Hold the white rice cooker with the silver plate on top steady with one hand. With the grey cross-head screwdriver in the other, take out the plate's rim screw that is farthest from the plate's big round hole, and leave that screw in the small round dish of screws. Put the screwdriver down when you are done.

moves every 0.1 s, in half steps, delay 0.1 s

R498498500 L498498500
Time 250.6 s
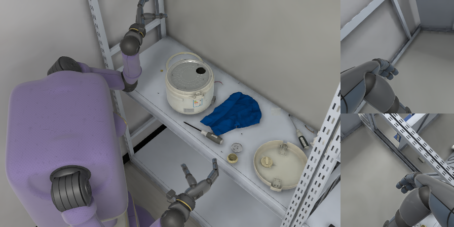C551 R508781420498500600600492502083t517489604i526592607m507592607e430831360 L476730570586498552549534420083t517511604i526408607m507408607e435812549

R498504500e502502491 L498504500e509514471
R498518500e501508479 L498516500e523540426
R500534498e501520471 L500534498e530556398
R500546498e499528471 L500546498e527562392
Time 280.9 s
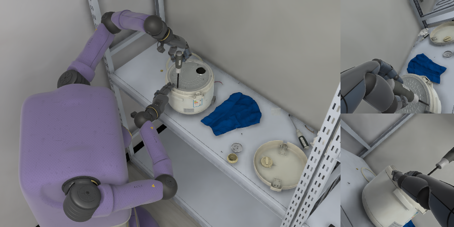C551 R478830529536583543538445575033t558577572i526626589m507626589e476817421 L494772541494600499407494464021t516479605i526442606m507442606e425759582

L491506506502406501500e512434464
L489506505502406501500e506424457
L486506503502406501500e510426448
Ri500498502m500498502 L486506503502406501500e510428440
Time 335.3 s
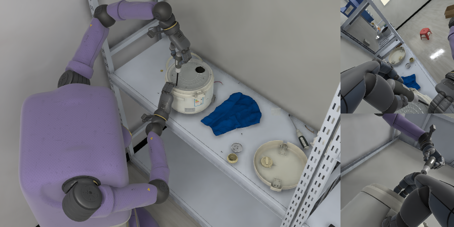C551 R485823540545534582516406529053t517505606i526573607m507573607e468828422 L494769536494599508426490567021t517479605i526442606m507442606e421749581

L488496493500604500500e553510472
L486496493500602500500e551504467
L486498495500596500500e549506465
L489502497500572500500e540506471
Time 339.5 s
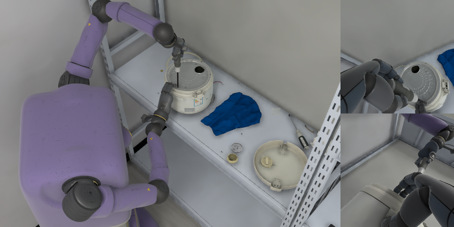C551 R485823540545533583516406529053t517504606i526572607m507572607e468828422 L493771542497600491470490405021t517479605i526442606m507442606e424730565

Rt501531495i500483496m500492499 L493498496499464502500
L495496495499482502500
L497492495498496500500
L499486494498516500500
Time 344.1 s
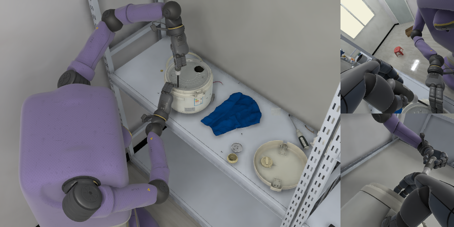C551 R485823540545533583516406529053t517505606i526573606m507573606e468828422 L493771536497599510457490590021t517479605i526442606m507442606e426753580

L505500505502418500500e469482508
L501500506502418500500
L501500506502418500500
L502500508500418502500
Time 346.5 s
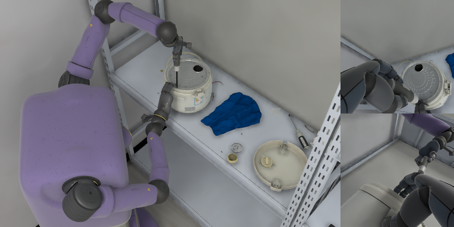C551 R485823540545533583516406529052t517505606i526573606m507573606e468828422 L492769542496599490472489405021t516479605i526442606m507442606e425731565

L509496487498606500500e474534546
L507498486498606500500e478540545
L502496485500606500500e485542539
L501496485500604500500e491542531
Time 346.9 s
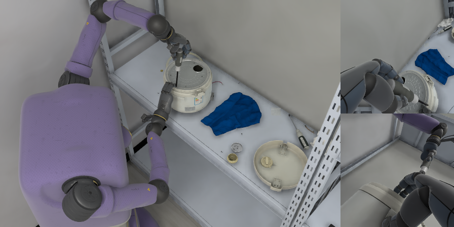C551 R485823540545533583516406530052t517505606i526573606m507573606e468828422 L495768540490599495413489451021t516479605i526442606m507442606e419738575

L501498485498602500500e499538523
L498498484498604500500
L494496485500604498500
L492496485500602498500
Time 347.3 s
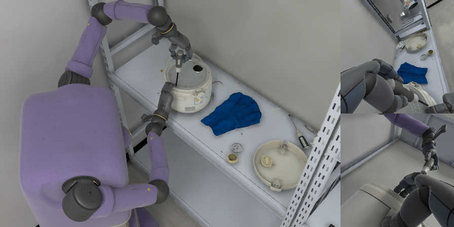C551 R485823540545533583516406529052t516505606i526573606m507573606e468828422 L495768538490599503404489525021t516479605i526442606m507442606e418746581

L491496488500602500500e535520491
L489498488500604500500e543514483
L487498491500606500500e550516477
L486496493500606500500e554512470
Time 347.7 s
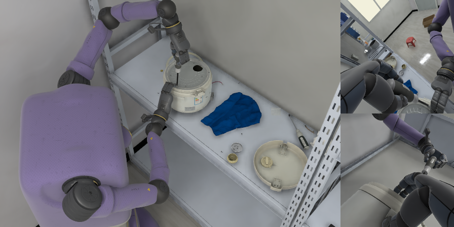C551 R485823540545533583516406529052t516505606i526573606m507573606e468828422 L493768536496599509447490584021t516479605i526442606m507442606e425751580

L486496495500604498500e555506464
L489500497500586498500e542506469
Rt504531495 L491504498500560500500
L493502498500534500500
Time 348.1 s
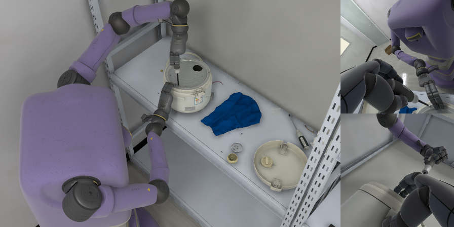C551 R485823540545533583516406529052t516505606i526573606m507573606e468828422 L491769535504599509522490597021t516479605i526442606m507442606e436753573

L495502497
L497502497
hold
hold
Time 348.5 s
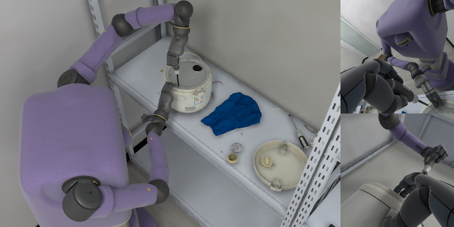C551 R485823540545533583515406529052t516505606i526573606m507573606e468828422 L491770535505600508532490594021t516479605i526442606m507442606e437754572

hold
R501500498 L498496499
R501502498 L496496501502500500500
L496494501
L496494501
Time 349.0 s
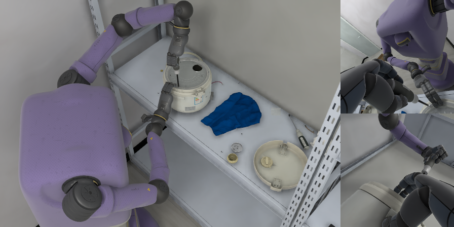C551 R485823540545533583515406529052t516505606i526573606m507573606e468828422 L491770535505599509531490594021t516479605i526442606m507442606e437754572

L496494501
hold
L498496499
hold
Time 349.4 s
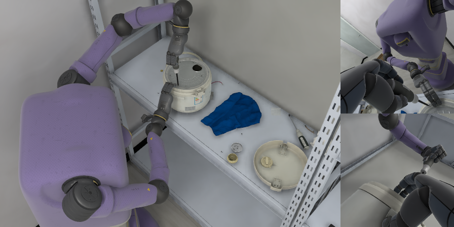C551 R485823540545533583515406529052t516505606i526573606m507573606e468828422 L490769536505599509531490594021t516479605i526442606m507442606e437754573

hold
L497498497
L497500497t505464484m500513495
L497502497
L497504497
L499504496
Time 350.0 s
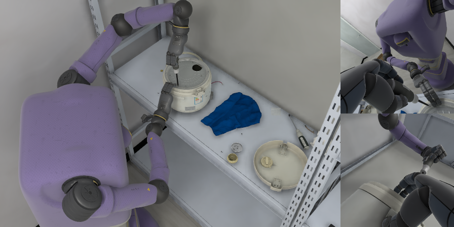C551 R485823540545533583515406529052t516505606i526573606m507573606e468828422 L490770536505599509531489594021t516479605i526442606m507442606e437754573

L499504496
L499502496
L497500497500498500500
L500500498500488500500
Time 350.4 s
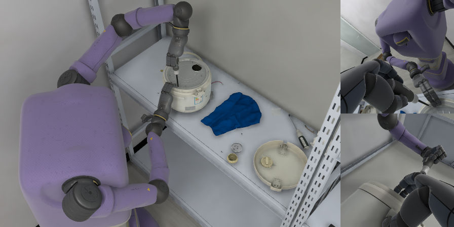C551 R484823540545533583515406529052t516505606i526573606m507573606e468828422 L490771536505599509531490594021t517479605i526442606m507442606e436755573

L501500498500476500500
Rt505530495 L503500497500454500500e477496516
L506500499500434500500
L508500498502422500500
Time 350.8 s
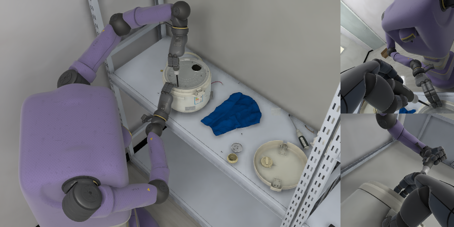C551 R484823540545533583515406529052t516505606i526573606m507573606e468828422 L491771536503599510513490599021t516479605i526442606m507442606e434755575

L508500500502418500500
L508500500500418500500e460490520
L507500502500418500500
L505500505502418500500
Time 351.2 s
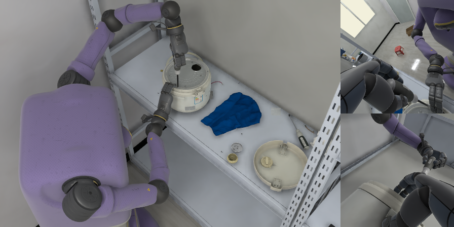C551 R484823540545533583515406529052t517505606i526573606m507573606e468828422 L493771536496600509450490586021t516479605i526442606m507442606e423753581

L505500505502416500500
L503500505500416502500e478478501
L502500508500416502500
L500500508502418501500
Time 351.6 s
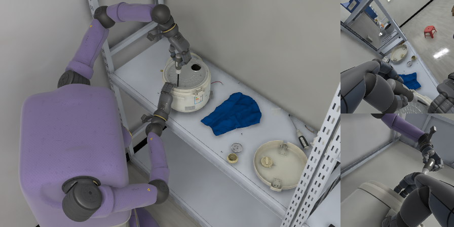C551 R484823540545533583515406529052t517505606i526573606m507573606e468828422 L494771538492600506413490548021t516479605i526442606m507442606e419750582

L500502508502418501500
L498502509502416501500e503468481
L496500507500416502500e504464476
L493500506500416502500
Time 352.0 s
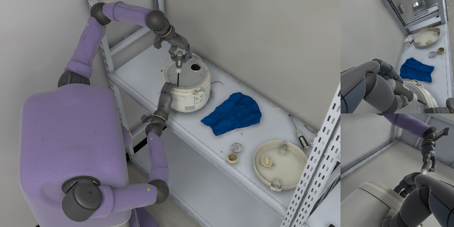C551 R484823540545533583515405529052t517505606i526573606m507573606e468828422 L495771540490600500401490489021t516479605i526442606m507442606e417744580

L491500506502416501500
L491500506503416503500
L489500505501416504500e526468463
L488500503499416502500e527468458
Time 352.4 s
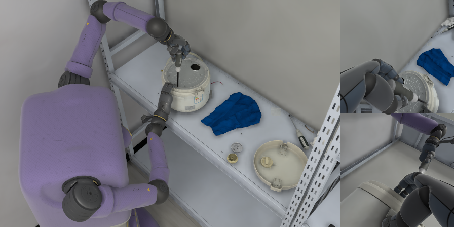C551 R484823540545533583515405529052t517505606i526573606m507573606e468828422 L494771542492600494425490434021t516479605i526442606m507442606e420738574

L487500499500418502500
L487500499500420502500
L489500497500426502500
L489500497499444502500e524488471
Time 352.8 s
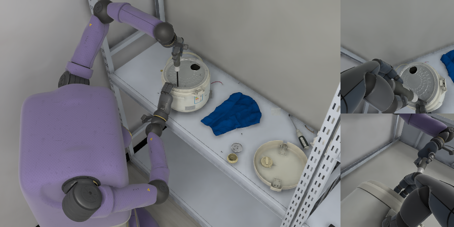C551 R484823540545533583515405529052t517505606i526573606m507573606e468828422 L492771543497600490476490403021t516479605i526442606m507442606e425732566

L493500496499464502500e512484474
L495498495499482502500
L497496495e501490485
L497492495
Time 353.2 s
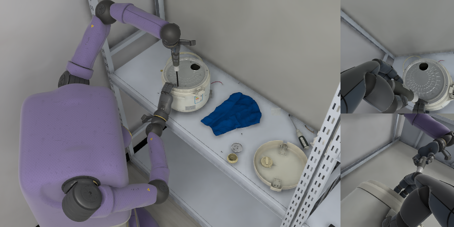C551 R484823540545533583515405529052t516505606i526573606m507573606e468828422 L491771543500599490506490401021t516479605i526442606m507442606e427729561

L497488495
L499486496
L499490496
L497494497
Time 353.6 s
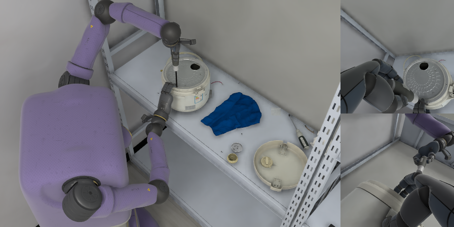C551 R484823540545533583515405529052t516506606i526573606m507573606e468828422 L491770543499599489506489401021t517479605i526442606m507442606e427728560

hold
Rt506528496
hold
L500496498500502500500
L504496501500516500500
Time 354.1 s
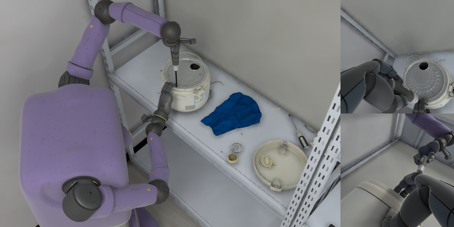C551 R484823540545533583515405529052t516506606i526573606m507573606e468828422 L491769543499599489506489401021t517479605i526442606m507442606e427728560

L511494503500538500500
R503500497500504502500 L516492504500566500500
R502500500 L517492502498590500500e475518539
R502500500500506502500 L516494496498602500500e470526547
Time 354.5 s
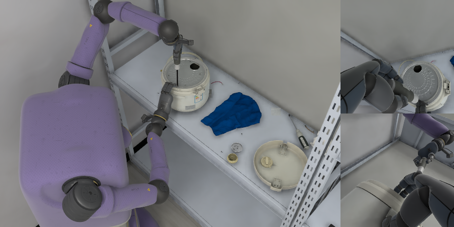C551 R485823540546532583515405529052t516506606i526573606m507573606e468828422 L493769544496599490478489403021t517479605i526442606m507442606e425730564

R502500500499508502500 L512494489500604498500e472532546
R502500500499508502500 L508498484500606500500e478538545
R502500500501510504500 L505498480500606500500e483540541
R502502500501510504500 L501498479498606500500e490542535
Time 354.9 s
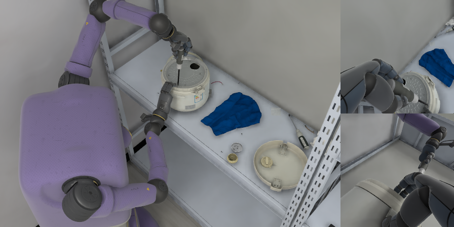C551 R484823540548533581515405529052t516506606i526573606m507573606e467828423 L496768543490599495417489445021t517479605i526442606m507442606e419736574

R502502500500510502500 L497496480498606500500e499542527
R504500499499510502500 L496496483500604500500e507538519
R504500499499510504500 L494496483500602500500e516534513
R502500500501510504500 L490496484500604500500e524530504
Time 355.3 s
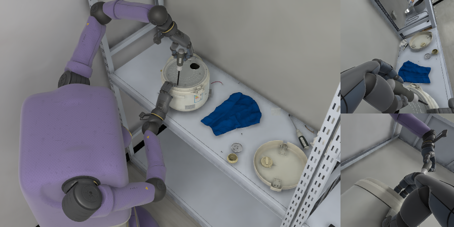C551 R484823541553532578517405528052t516506606i526573606m507573606e465829425 L496768539490599503402489519021t517479605i526442606m507442606e418744580

R502500500500512502500 L486498485498606500500e532524496
R504502499499512502500 L484498487500606500500
R504500499499510504500 L485496489500606498500
R504500499501510504500 L484498492500606500500
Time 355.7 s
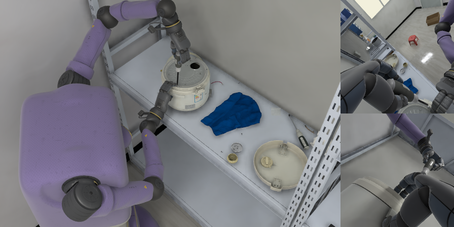C551 R484823541558532575518405527052t516506606i526573606m507573606e463830427 L494768537495599509443490582021t517479605i526442606m507442606e424750580

R504500499501510504500 L483498496500604500500e552508469
L485498499500590500500e542502469
L487500499500572500500e534502473
R501500498500504502500 L491502498500542500500
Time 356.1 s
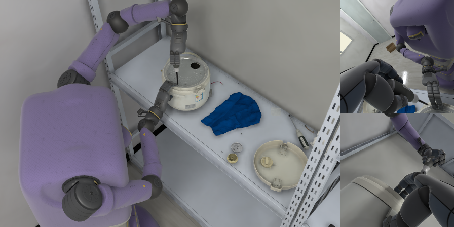C551 R485823541561532572520405525052t516506606i526573606m507573606e461830428 L491768537503599510513490599021t517479605i526442606m507442606e434752574

L495502497500516500500
Rt507528496i499483497m499491499
hold
hold
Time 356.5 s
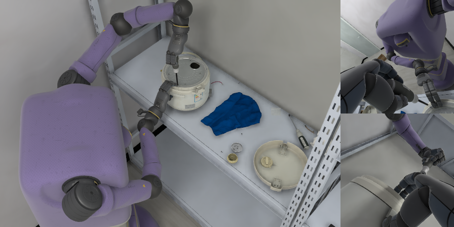C551 R484823541562532572519405525052t516506606i526573606m507573606e461831429 L490769537505599509532490594021t517479605i526442606m507442606e436753572

Rt504515499i500490499m500495500 L500496498
R501502498t500501500i500499500m500499500 L501494498
R500502498t500498500i500502500m500502500 L503492495
R498502499499502504500t500497500i500504500m500504500 L503492495
Rt500493500i500508500m500508500 L501492496
